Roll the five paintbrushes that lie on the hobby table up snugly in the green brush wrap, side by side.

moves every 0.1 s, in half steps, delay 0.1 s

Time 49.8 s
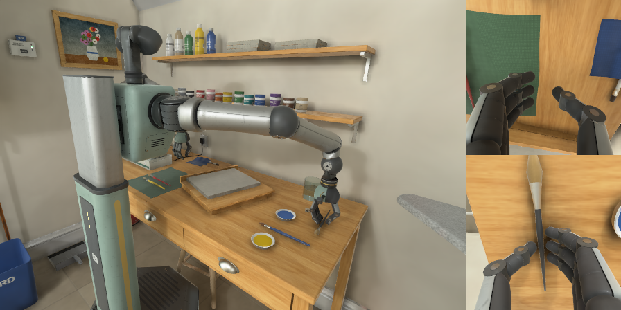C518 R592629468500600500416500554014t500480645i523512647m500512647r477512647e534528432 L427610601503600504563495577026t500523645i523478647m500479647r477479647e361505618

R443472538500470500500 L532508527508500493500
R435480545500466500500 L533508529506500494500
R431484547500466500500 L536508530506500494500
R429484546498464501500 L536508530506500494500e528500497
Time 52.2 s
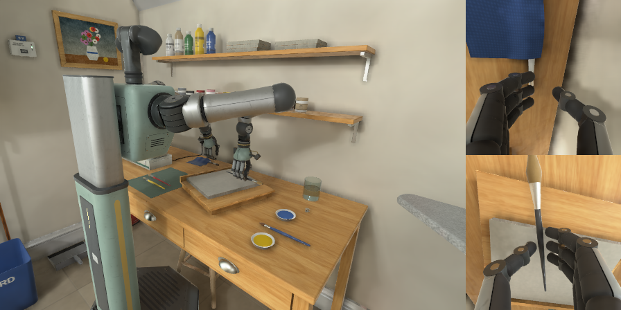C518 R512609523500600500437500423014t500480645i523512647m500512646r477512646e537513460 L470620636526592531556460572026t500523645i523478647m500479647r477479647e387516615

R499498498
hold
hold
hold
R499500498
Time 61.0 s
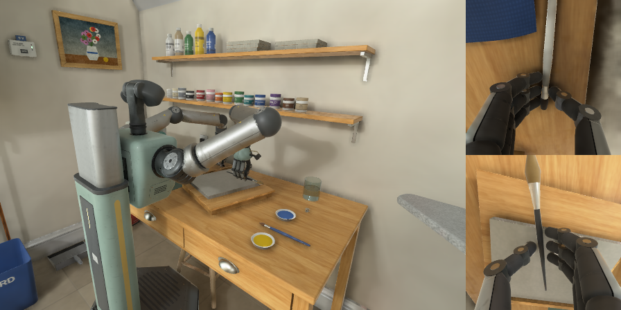C518 R512609523500600500437500422014t500480645i523511646m500512646r477512647e526532451 L480632633500600500576500566010t500517645i523489647m500490647r477490647e415549595

L493490498515500488500
L495482498519500483500
L497478497523500480500
L496472495524500479500
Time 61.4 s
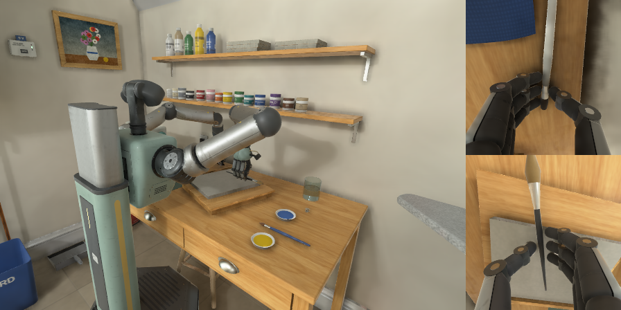C518 R512609523500600500437500422014t500480645i523511646m500512646r477512647e526532451 L480629633509599512575485565010t500517645i523489647m500490647r477490647e405545601

L496466495523500480500
L497462497521500480500
L497464497518500483500
L497478497511500490500
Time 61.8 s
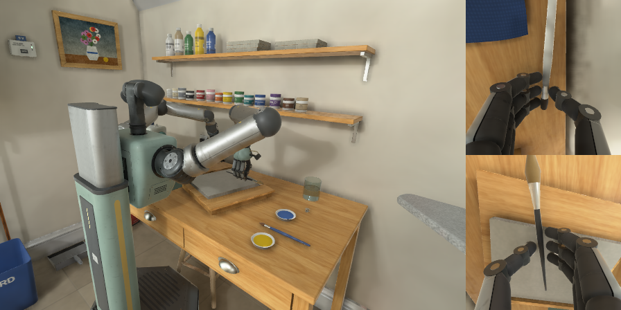C518 R512609523500600500437500422014t500480645i523511646m500512646r477512647e526532451 L480622632524593528571464560010t500517645i523489647m500490647r477490647e391540606

hold
hold
Lt500493498m500504498
hold
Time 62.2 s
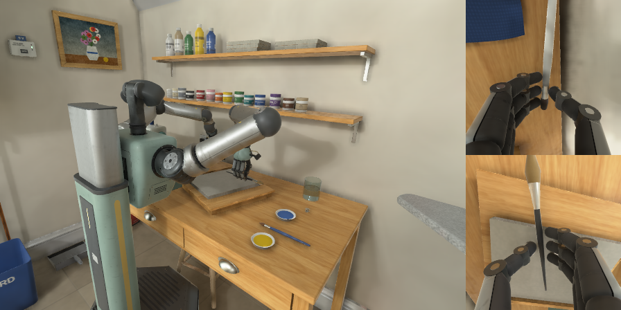C518 R512609523500600500437500422014t500480645i523511646m500512646r477512647e526532451 L480620632526591531570459559010t500517645i523489647m500490647r477490647e388539607

R497500499t500508497i500495497m500497499r500495498
L498500501e507496496
Re501494504 Le508492497
Re504488505 Le507492502
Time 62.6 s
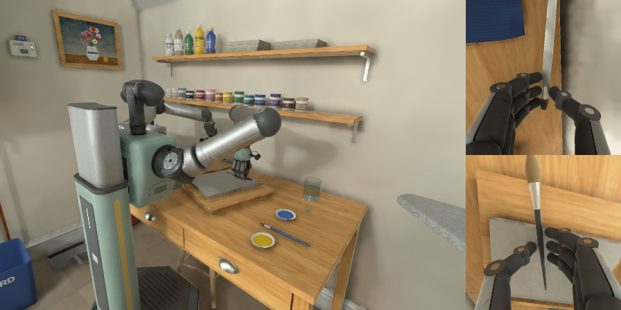C518 R512609523500600500437500422014t500480645i523511646m500512646r477512646e526532451 L480621632526591531570460559010t500517645i523489647m500490647r477490647e389538606

Re506488504 Le506492504
Re506488506 L496500499e506492504
Re506484506 Le506490506
Re509482508 L497500499e508488506
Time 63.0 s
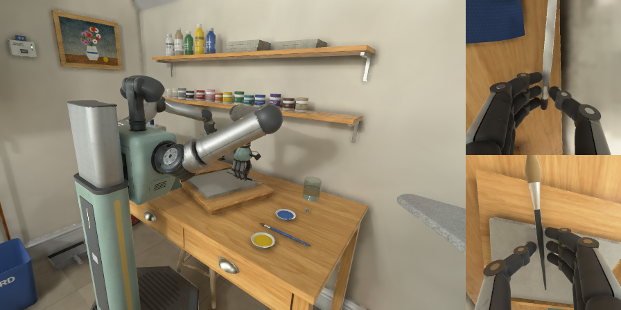C518 R512609523500600500437500422014t500480645i523512646m500512646r477512646e527529451 L480620632526591531570460559010t500517645i523489647m500490647r477490647e389536607

R497500499e510482509 Le508486506
Re510480509 Le511486507
Re510478509 Le511484507
Re510476509 Le511484507
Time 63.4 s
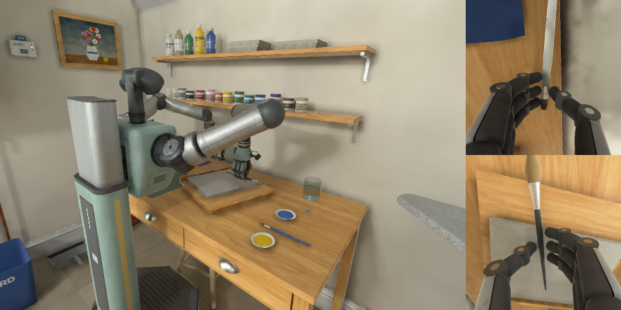C518 R512609523500600500437499422014t500480645i523512646m500512646r477512646e528525453 L480620632526591531570460559010t500517645i523489647m500490647r477490647e390532608

Re510476511 Le510484505
Re510476511 Le510484505
Re508476512 Le510484505
Re508478512 Le510486505
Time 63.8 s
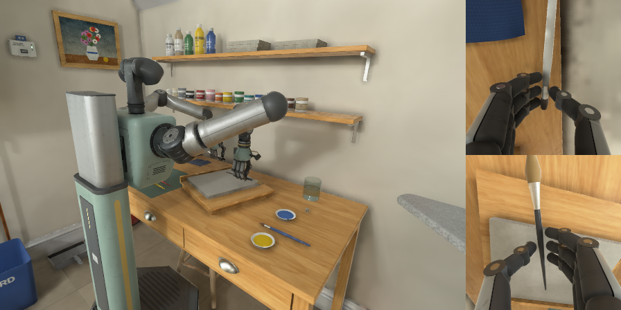C518 R512609523500600500437499422014t500480645i523512646m500512646r477512646e530519454 L480621632526591531570460559010t500517645i523489647m500490647r477490647e392528610

Re508478512 Le510486505
R497498499e508478512 L497498499e510484503
Re509478514 Le510486503
Re507476514 Le511486502
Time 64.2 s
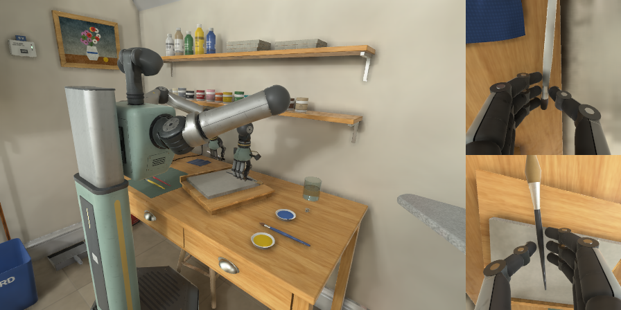C518 R512609523499600500437499422014t500480645i523512646m500512646r477512646e532514456 L480621632526591531570460559010t500517645i523489647m500490647r477490647e393524610

Re507478514 L497498499e511486502
Re507478514 Le511486502
Re507476514 Le511486501
R497496499i500496499e505480515 Le511488501
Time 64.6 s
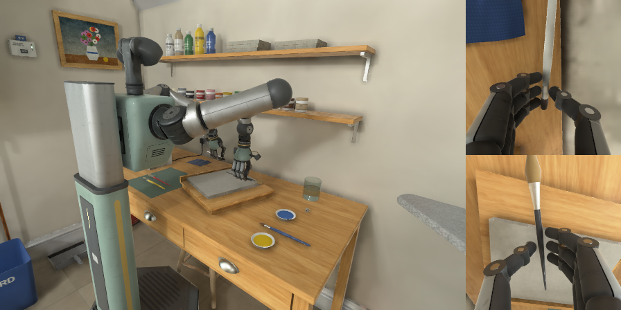C518 R512609523499600500437499423014t500480645i523512646m500512646r477512646e534509459 L480621632526591531570460559010t500517645i523489647m500490647r477490647e395520611

Re504484511 Le509492501
Re503488509 L497496499e506494500
Re503490509 Le506496500
hold
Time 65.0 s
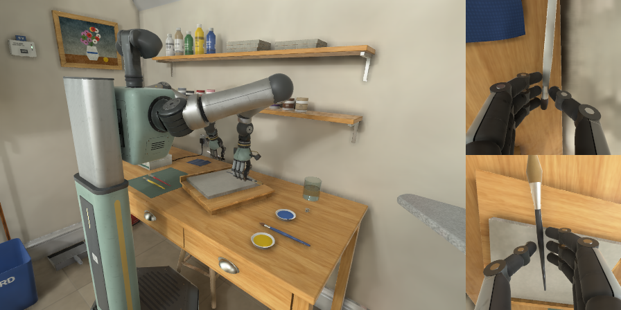C518 R512609523499600500437499423014t500480645i523512646m500512646r477512646e535505461 L480621632526591531570460559010t500517645i523489647m500490647r477490647e396517611

Re500496506 Le506498498
hold
hold
L497496499
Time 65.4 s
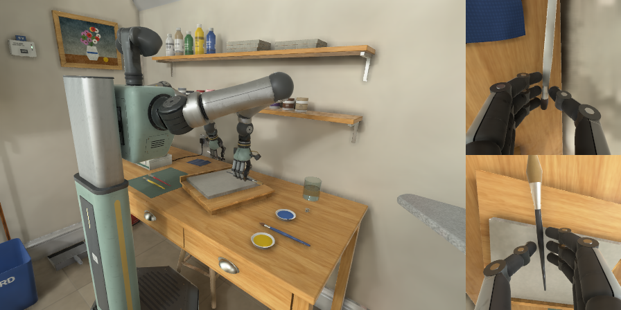C518 R512609523500600500437500422014t500480645i523512646m500512646r477512646e535504461 L480621632526591531570460559010t500517645i523489647m500490647r477490647e396516611

hold
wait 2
R481496506 L483478493499500503500
R462494517 L466456486495498504500
R447492525499500498500 L451438481493496504500
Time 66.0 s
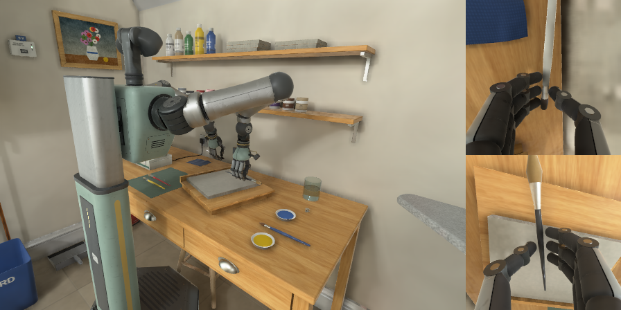C518 R510609524499600500437500423014t500480645i523512646m500512646r477512646e535504462 L478617631525592531570461559010t500517645i523489647m500490647r477490647e395515612

R441492526 L441430476491496505500
R436492530 L438424475489496506500
R433494532e484486571 L438424473490496508500
R431494532e480484572 L438424473490496508500
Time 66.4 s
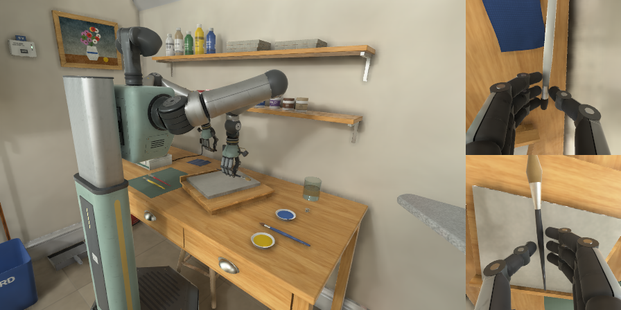C518 R497608531500600499437500422014t500480645i523512646m500512646r477512646e533502475 L465602626521595525570468564010t500517645i523489647m500490647r477490647e384505613

R431494532e476490572 L438424473490494508500
R429496533e475496570 L438424473490494508500
R431496534e470496572 L440422474490496508500
R431496534502500499500e465496571 L440422474490496508500
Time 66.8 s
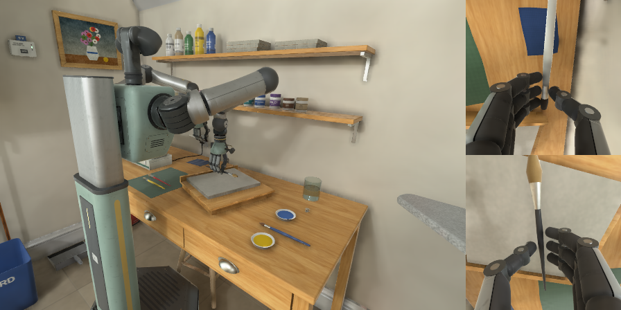C518 R481607538500600499437500422014t500480645i523512646m500512646r477512646e528499491 L452586620515597519569476568010t500517645i523489647m500490647r477490647e372495613

R431498532e462500568 L440424472490496508500e450452479
R431500532e459502567 L438424473490494508500e450446473
R431498532 L438422473492494507500e452442466
R431498532 L440422472492496507500e453446463
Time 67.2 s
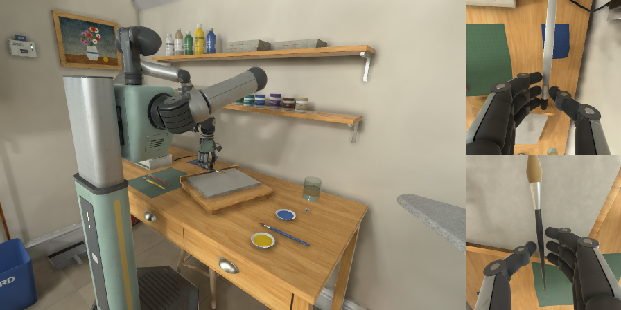C518 R466607546501600500437500423014t500480645i523512646m500512646r477512646e519498506 L438569615510599513567483572010t500517645i523489647m500490647r477490647e360485609

R433500532 L440422472490496508500e456448458
R433498533 L440424472490494508500e457450455
R435498531 L442422473490494508500
R440500527502498499500 L442424473491496510500e465464459
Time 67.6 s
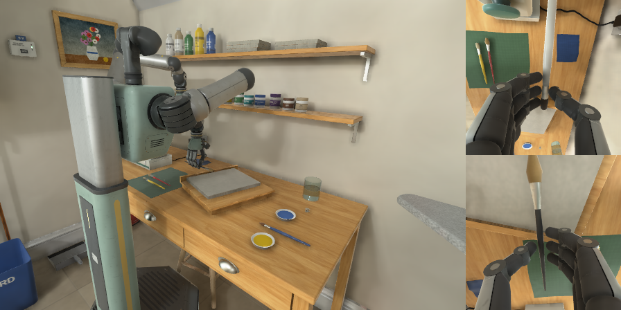C518 R451607553501600500437500422014t500480645i523512646m500512646r477512646e508499520 L425553609505600507565491576010t500517645i523489647m500490647r477490647e348473599

R447500525 L447428474492496509500e469460452
R455498522 L456440477494496506500e476468460
R465498516 L468456481495498504500
R482500508 L483476489497498503500
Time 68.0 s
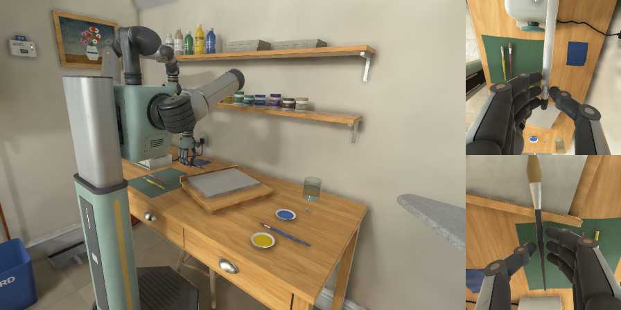C518 R440607559501600500437501422014t500480645i523512646m500512646r477512646e498500528 L414539604501600501563498578010t500517645i523489647m500490647r477490647e340466590

hold
R501498497
hold
hold
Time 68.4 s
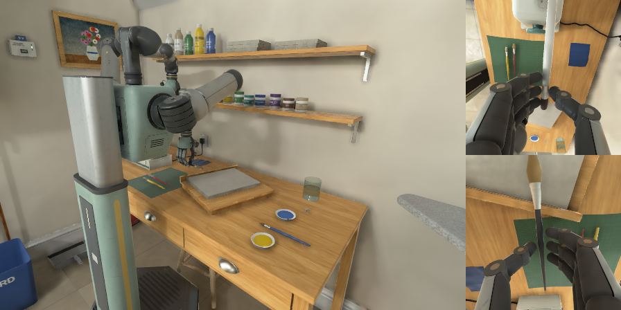C518 R438607560501600500437501422014t500480645i523512646m500512646r477512646e496501530 L412537603500600500562500578010t500517645i523489647m500490647r477490647e339465589

hold
R501498496
L502496495t500494498i500504498r500504498
hold
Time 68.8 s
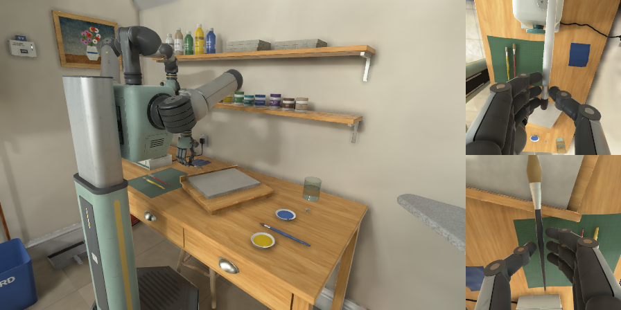C518 R438607559501600500437501422014t500480645i523512646m500512646r477512646e496500530 L412537603500600500562500578010t500517645i523489647m500490647r477490647e339465589

L501498496
hold
hold
B498502500
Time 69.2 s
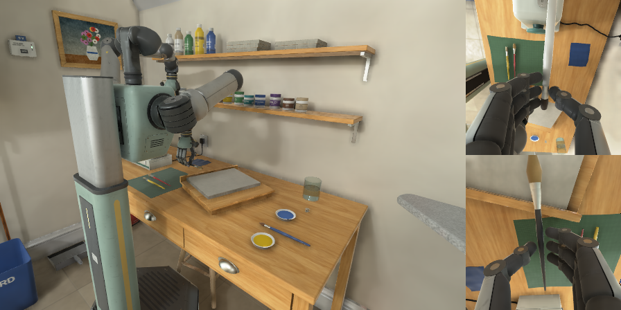C518 R438607559501600500437501422014t500480645i523512646m500512646r477512646e496500530 L412537603500600500562500578010t500517646i523489646m500490647r477490646e339465589

B490508500
B479516499
B468524498
B460530498
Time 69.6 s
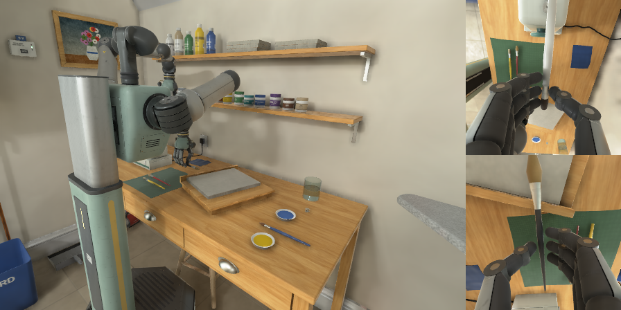C518 R432607557500600500437500422014t500480645i523512646m500512646r477512646e491500528 L407537601499600500562501578010t500517646i523489646m500490647r477490646e333465587

B455534499
B452536499
B453536498
B455535498
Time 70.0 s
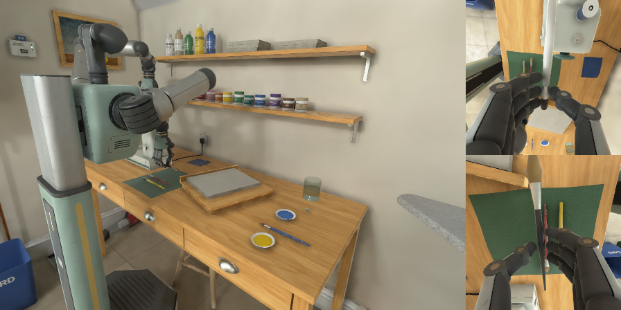C518 R406607551501600500437501422014t500480645i523512646m500512646r477512646e467500522 L381537594500600500563500578010t500517646i523489646m500490647r477490646e310465582

B460531498
B468525498
B477518499
B486510500
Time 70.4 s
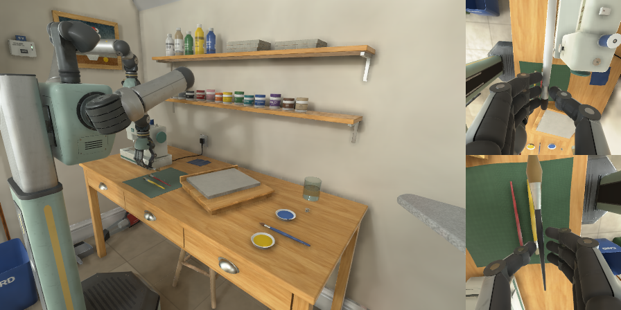C518 R386607546501600500437501423014t500480645i523512646m500512646r477512646e446500516 L361537590500600500563500577010t500517646i523489646m500490647r477490646e290465577

R506500498
hold
hold
hold
